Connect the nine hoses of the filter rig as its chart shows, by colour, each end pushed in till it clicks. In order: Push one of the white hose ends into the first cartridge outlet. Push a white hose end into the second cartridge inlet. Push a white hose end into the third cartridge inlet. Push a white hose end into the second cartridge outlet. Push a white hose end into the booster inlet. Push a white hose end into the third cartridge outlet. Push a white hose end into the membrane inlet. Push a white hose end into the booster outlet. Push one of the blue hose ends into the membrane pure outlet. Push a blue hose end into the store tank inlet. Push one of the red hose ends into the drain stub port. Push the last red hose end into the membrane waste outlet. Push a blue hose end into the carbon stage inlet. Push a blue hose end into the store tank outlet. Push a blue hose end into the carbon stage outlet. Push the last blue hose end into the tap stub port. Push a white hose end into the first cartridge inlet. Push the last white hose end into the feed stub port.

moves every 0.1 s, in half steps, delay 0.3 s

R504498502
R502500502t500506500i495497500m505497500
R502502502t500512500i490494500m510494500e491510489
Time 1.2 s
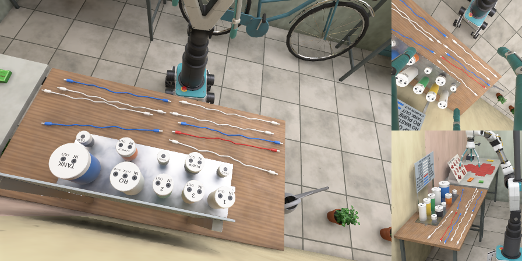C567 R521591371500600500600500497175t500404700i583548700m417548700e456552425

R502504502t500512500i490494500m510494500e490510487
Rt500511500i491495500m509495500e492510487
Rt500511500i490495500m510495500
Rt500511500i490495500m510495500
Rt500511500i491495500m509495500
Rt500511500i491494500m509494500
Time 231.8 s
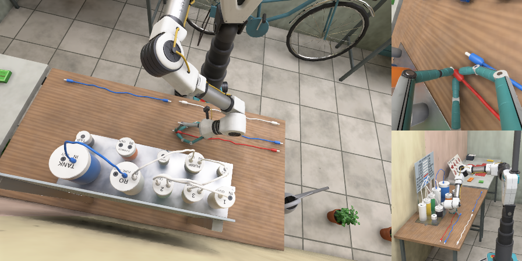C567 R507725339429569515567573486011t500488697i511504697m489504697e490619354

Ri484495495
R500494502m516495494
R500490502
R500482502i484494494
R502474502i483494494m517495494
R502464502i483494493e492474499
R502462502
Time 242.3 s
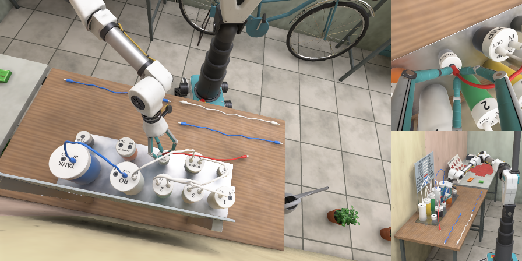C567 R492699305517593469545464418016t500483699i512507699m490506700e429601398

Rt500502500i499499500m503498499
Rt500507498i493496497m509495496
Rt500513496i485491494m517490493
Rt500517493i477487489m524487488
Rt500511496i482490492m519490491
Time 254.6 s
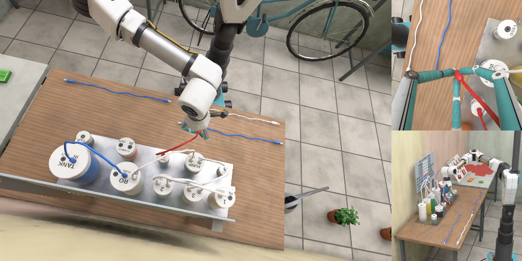C567 R525684324517598511458517411010t500490698i511506699m490505698e447592377

R408462513479454507500
R404462510477456507500i483494493
R405462506477456505500
R401462502475456503500
R400464494476456501500
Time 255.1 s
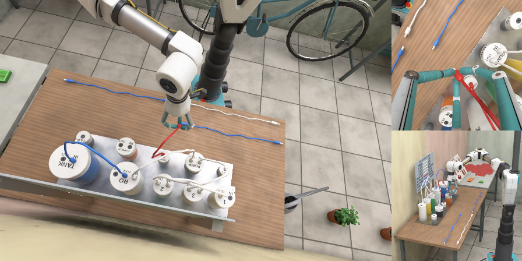C567 R503676326508600498491498400010t500490698i511506699m490505698e435591391

R399468486476456499500
R399472469476456499500
R403480454476456497500
R408488432476454495500
R414494417477454493500
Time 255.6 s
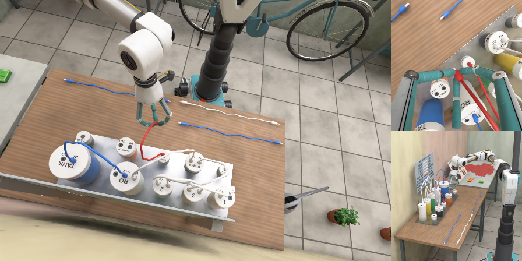C567 R483669324510598483522481404010t500490698i511506699m490505698e424597409

R415498405477456493500
R418500399477458491500e511490473
R424500398479462491500e520484454
R432500401481466490500
R443504408485472492500
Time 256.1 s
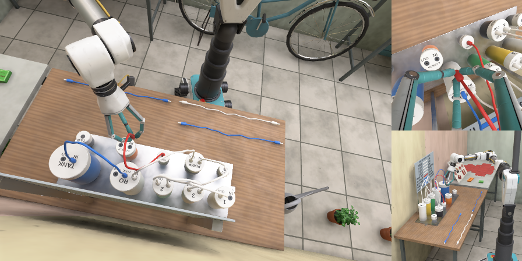C567 R466667310520594474547467418010t500490698i511506699m490505698e421600416

R456510418489478495500
R476520435492486497500
R494528451t500509497i485492494m514492495
R506532468
R512530481
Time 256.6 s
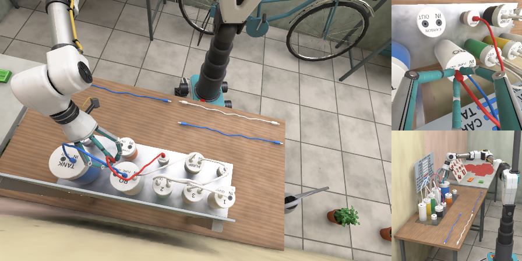C567 R453668289533589470562455435010t500490698i511506699m490506698e426597404

hold
R506508497
hold
hold
hold
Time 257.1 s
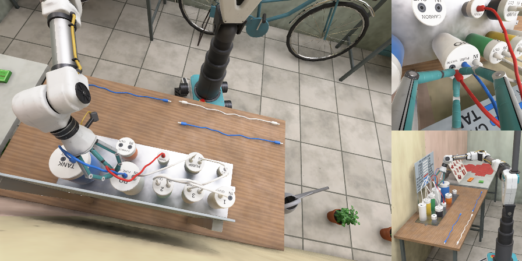C567 R453675282535588469563453438010t500490698i511505699m490505698e430597396

R503498504500500504500
R504500502501500508500
R504502502501500508500
R504502502501500506500
R504502502
R503504504
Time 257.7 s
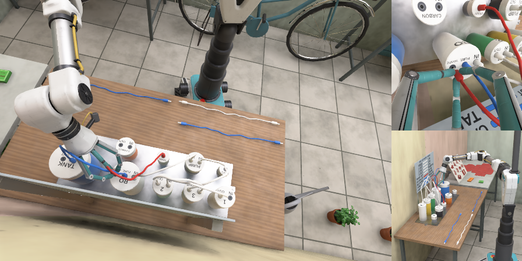C567 R453675281534589469564454438010t500490698i511505699m490505698e430598396

R503504504
R504504502
R502502502
hold
hold
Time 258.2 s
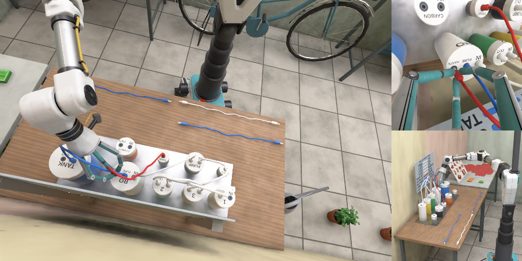C567 R453677282531590470565457438010t500490698i511505699m490505698e431598396

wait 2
R501502504
R501506504
R500510504t500510497i483492494m515492494e505500491
R500514504t500511496i481490493m517491493
R500514504t500513495i479488491m519489491
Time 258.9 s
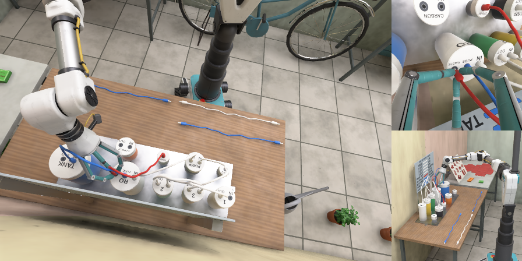C567 R453677281531590470565457438010t500490698i511505699m490505698e431598396

R501516504t500513495i478487490m520488491
hold
R501506504
R502500502
R504496502t500509497i483491493m515491494
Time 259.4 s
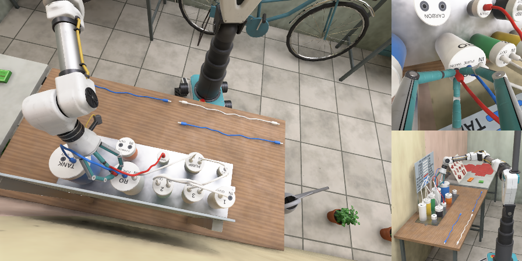C567 R453679282531590469565456438009t500491697i511506699m491505698e431598395

Rt500503499i494497498m505497498
R504496502t500499500i500501500m499500500
Rt500499500i501501500m499501500
Rt500499500i501501500m499501500
Rt500498500i502501500m498501500
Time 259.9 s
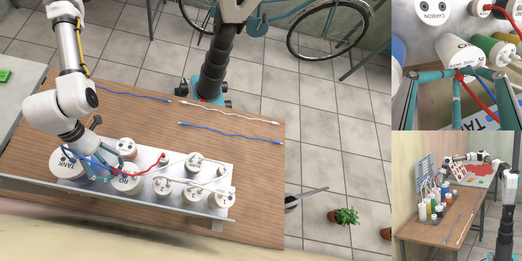C567 R453679282531590470565457438010t500490698i512506699m490505698e431598395

hold
Rm499501500
R504494502
R504486500504498502500
R506476501507494507500
R506468499509494509500t500499500m499500500
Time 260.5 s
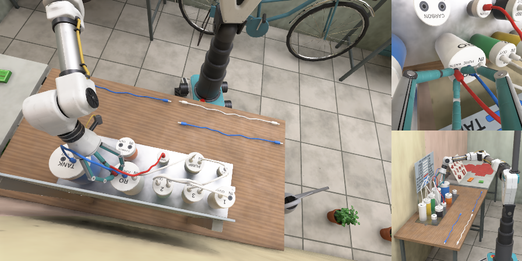C567 R453679281531590470565457438017t500487698i515508699m487507699e431598395

R508466499509494509500
R506474499505496507500
hold
Rt500501500
Rt500499502i498500501m501500501
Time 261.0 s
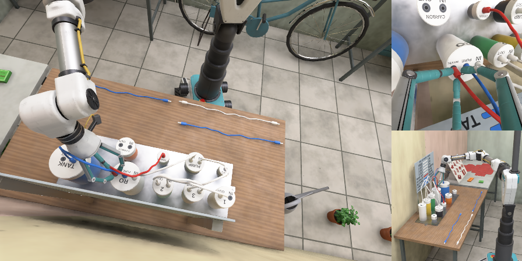C567 R453675281528592474568462438018t500486698i515508699m487507699e433596392

R501496504t500501502i496499501m503499501
Rt500502501i496498500
Rt500506500i495497500m504498500
Rt500506500i495497500m504497500
Rt500501500i495497500m504497500
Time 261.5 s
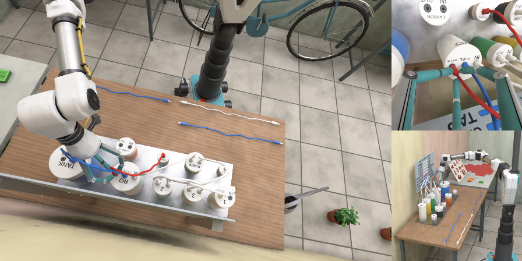C567 R454674281527593476570464438017t500485700i513508700m487507699e434595391

Ri500500499m504497500
Rt500507498i493496497m505497498
Rt500515495i485492493m512493494
Rt500516495i482490493m515492493
Rt500510497i489493496m509495496
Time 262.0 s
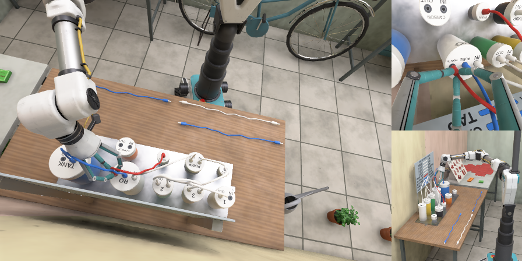C567 R453674281527593476570463438009t500487700i509506701m492505700e434595391

R501504504t500510496i488492495m510494495
R500510504t500511496i486491495m511493495
R497516506t500512495i485490493m513492494
R497522506t500513496i484489493m514491494
R495526505t500514495i482487492m516489493
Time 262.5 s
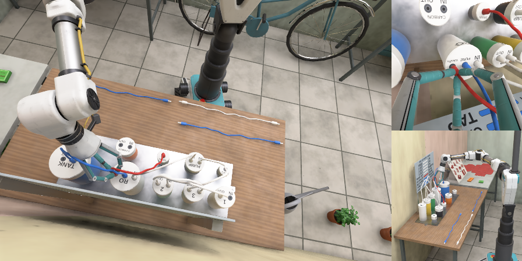C567 R453674281527593476570463438006t500491699i508506700m493505699e434595391

R495530507t500514495i481486492m517488492
R495534507t500514494i479485490m518487491
R495534507t500515494i478484490m519486491
Rt500516494i477483489m520485490
R498524504
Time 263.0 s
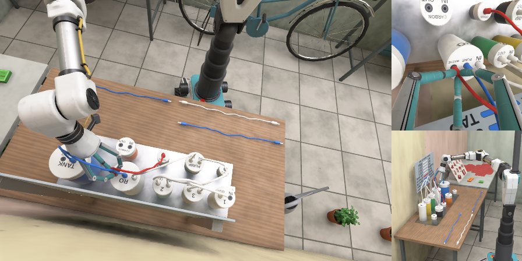C567 R453675281528593475570462439006t500493698i508508699m493507699e434596391

hold
hold
R501506504
R504492502e505492495
R504490502t500508496i484487493m513489494e505488493
R504490502t500496500i498496498m499497499e505490493
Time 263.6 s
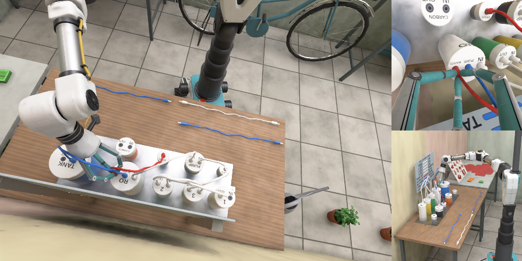C567 R452676282528593474569462439006t500494698i509509699m494507698e434597391

Rt500488501i508502500m490503501e503498494
Rt500487502i509503501m488505501
Rt500489501i510504501
Rt500496500i504502500m496502500
R503496504t500500499i501500500
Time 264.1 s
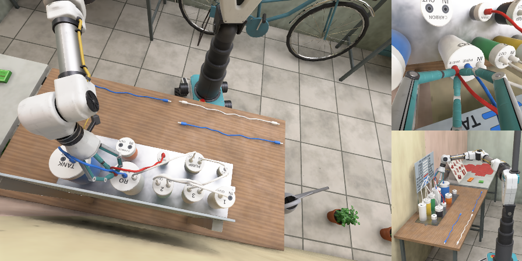C567 R453676281527593476570463438010t500489698i510507699m491505698e434595391

Rt500501500
hold
Ri499500500
hold
hold
R494490513t500499500i501500500m499501500
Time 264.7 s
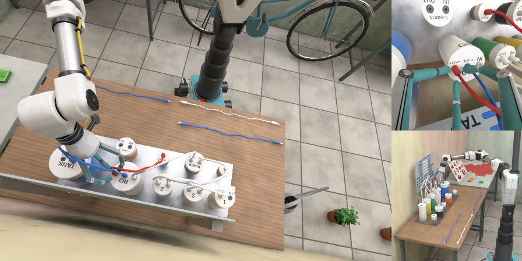C567 R452675282527593476570464438029t500479699i518510700m482510699e434595392

R487480525
R479470542
R475464553502500500500
R485466573505496505500
R502472585509494509500
R535488595514488518500
R564502601517486524500e487496527
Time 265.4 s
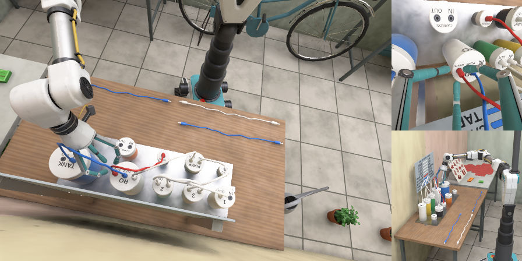C567 R449672288527593476570464438031t500478699i519510700m481511699e430595397

R591516598521482529500
R607528594524480533500
R613542584526478537500
R614546576525478539500
R610546574525478539500
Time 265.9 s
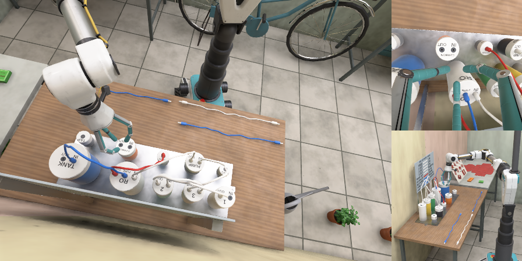C567 R458672307515598489579481442031t500478699i519510700m481511699e425595405

R608546572523478539500e559480415
R606544569521478541500e570478408
R606544569521478541500e583482401
R608546572519478543500e598490395
R608546574519478543500e612498393
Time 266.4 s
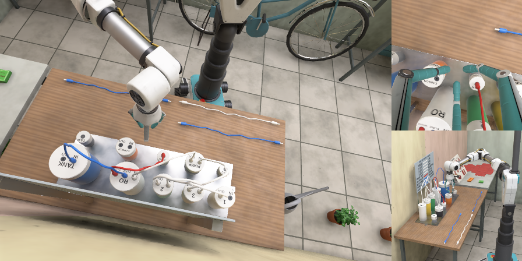C567 R478682323488599506588514454031t500478699i519510700m481511699e433592393

R610548574517478542500e630506391
R612552574515478542500e648514393
R612562572513478542500
R612574570511480542500
R609580566509482539500
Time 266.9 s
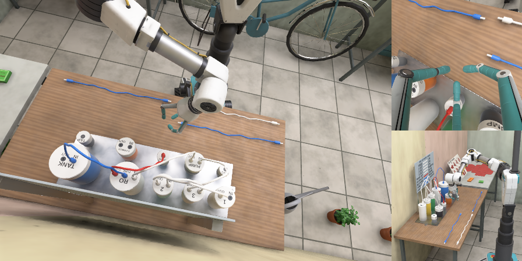C567 R496690337460590514585543470031t500478699i519510700m481511699e453589372

R599584563508482535500
R573584549505486527500
R544582534504490519500
R510568513501494510500
R490554501e516536500
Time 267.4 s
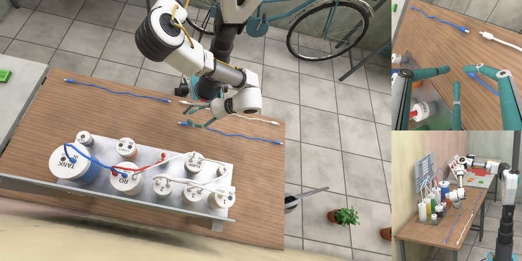C567 R518706351432572513571570487031t500478699i519510700m481511699e489600353

R484532496
hold
hold
R502500500500500500500
R502498502
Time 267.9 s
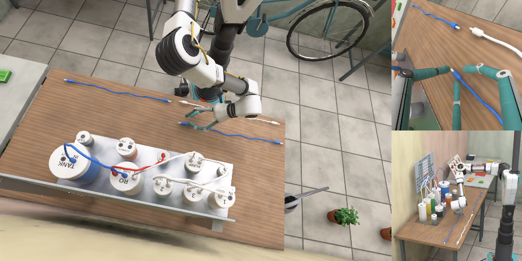C567 R519717353427567511566574490031t500478699i519510700m481511699e501611351

hold
R494498499
R483500492500502502500
R471506486500502504500
R466512484500502504500
R469518488500502504500
R479524493
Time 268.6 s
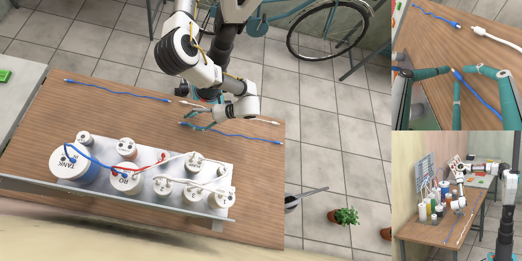C567 R518718352427567512566574490031t500478699i519510700m481511699e500611351

R488526497
R496524500
R502518500t500505500i495498500m504498500
R506516501
R506512501i496499500
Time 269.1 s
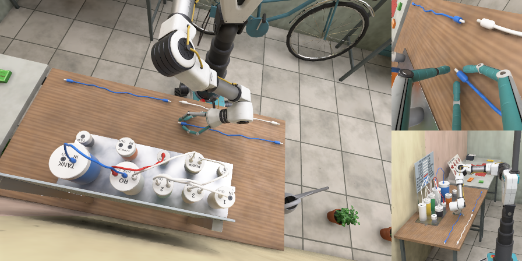C567 R512723350425565513564576489031t500478699i519510700m481511699e498614352

Rt500503499i496500499m503500500
Rt500507498i490498497m509498498
Rt500500501i499505501m502504501
Rt500502501i502504502m499505502
Rt500501500i498502500m503502500
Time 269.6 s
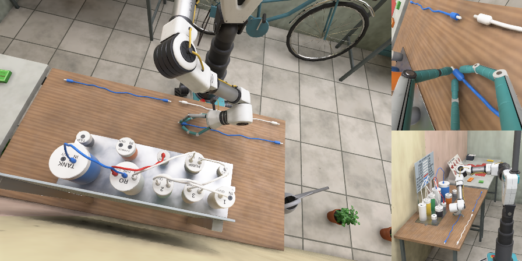C567 R513725349425565512564576489018t500484699i514504698m485504698e500616352

Rt500508497i490497497m510498497
Rt500512495i483493494m517494494
R501498504t500512495i483493493m518494493
R501494504
R502486502t500509497
R502478502i483494493
R502468502m518493493
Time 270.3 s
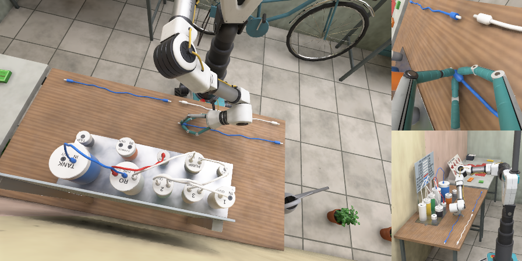C567 R513725349425565512564576489009t500489697i510503698m488503698e500617352

R502462502t500506498e496470498
R502464502i482494493m518494493e498474498
hold
Rm519494493
hold
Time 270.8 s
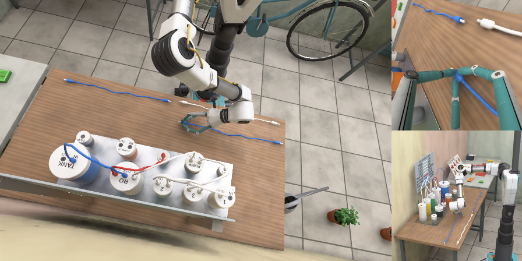C567 R513721350425565512564576489009t500490697i510503698m489503698e498614352

hold
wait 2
R494474503500502496500i481494493
R481450504499506492500t500505499
R451436508496514481500
R420438514493522473500i481494492m520495492
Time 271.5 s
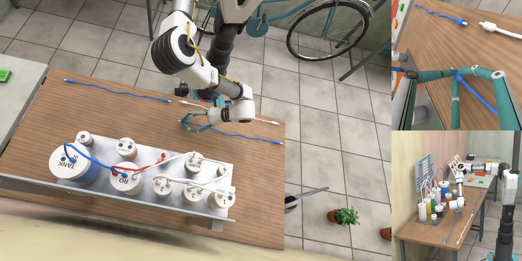C567 R513719349425565512564576489009t500490697i510503698m489503698e498611352

R397448518490528465500i481495492
R389458519490530463500
R393466519489530462500i480495492e303482615
R397472520487530462500e312500634
R403476520484530464500e326518650
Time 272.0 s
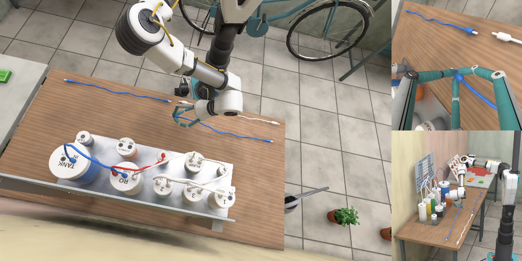C567 R500709352439577518574564478009t500490697i510504698m489504698e476601357

R405476521484528464500e343526664
R405476519482528466500t500504499m521495492
R405476517480528465500
R408476513478530467500
R410474511478530467500m520495492
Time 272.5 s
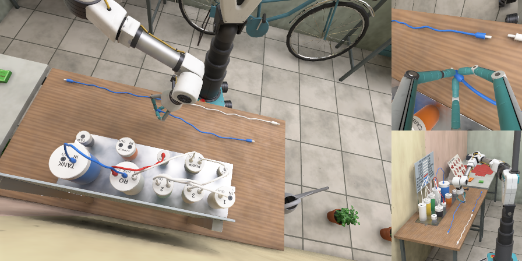C567 R481704355466592520581539457009t500491697i510504698m489504698e439600384

R413472505478530467500
R414468497476528467500m521495492
R421462486474528469500i479495492
R428458477471528470500
R448452461471530472500i479496492
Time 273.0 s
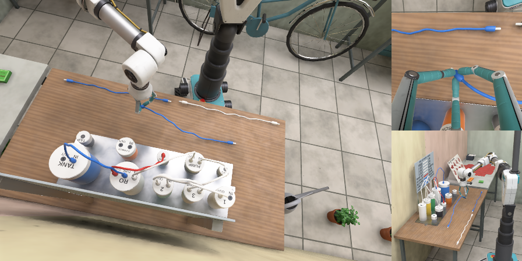C567 R466701357490599511577515438009t500490698i510504698m489504698e419605420

R466450447469530472500m520496492
R484450436469528472500
R495452429467528474500
R502452422467528474500m521495492
R506458416467528476500
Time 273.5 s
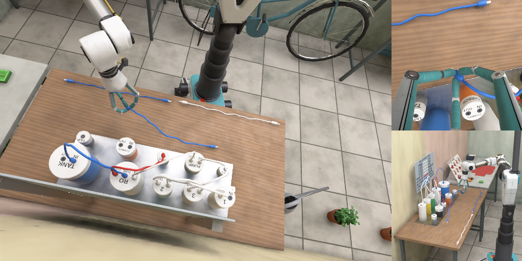C567 R454693350512599491563486424009t500491698i510504698m489504698e416610443

R511470409466528478500t500503499e502510498
R516486405466526480500
R517502409470522484500
R520520422475518487500i479496491
R519534440
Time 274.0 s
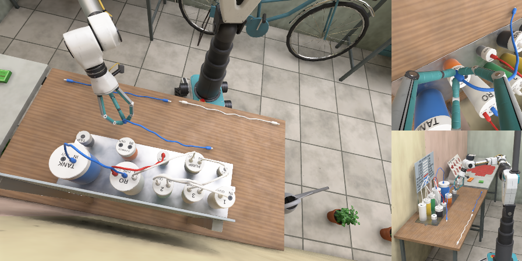C567 R454684329526590464540456420009t500491697i510504698m489504698e416611446

R520540456
R516538472496502500500
R512532481
R509520491m521496492
hold
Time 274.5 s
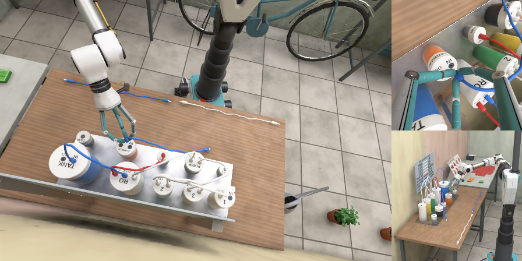C567 R458688314528582450529443423009t500491697i510504698m489504698e416610439

R504500500498500500500
Rm521495492
hold
hold
hold
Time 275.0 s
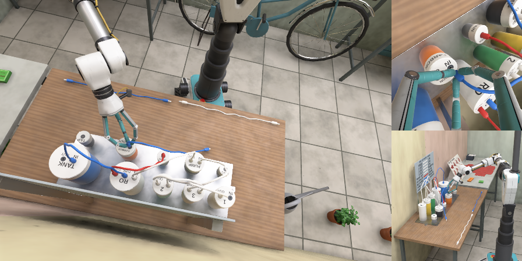C567 R459692312527582450529443423009t500491697i510504698m489505698e416608435

R501500504498500500500
R501502504
R501506504
R502508502498500502500
R502508502
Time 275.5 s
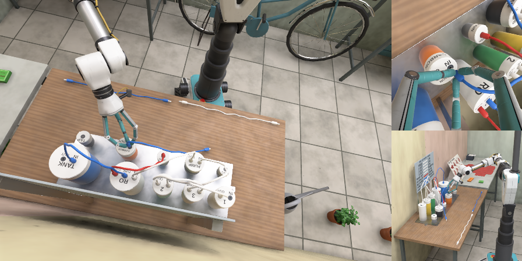C567 R459692312528581449529442424009t500491697i510504698m489505698e416608435

R504506502
R504502502i479497492
hold
hold
R501502504i475495490m525493489
